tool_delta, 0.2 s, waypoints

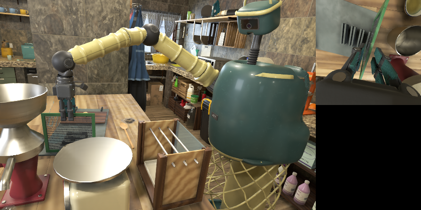R -368 358 787, 0 100 0, 17 0 -99, 28. Base. Camera 557, 3 34 94, 100 -8 0

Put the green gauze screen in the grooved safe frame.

R500500516500500500500
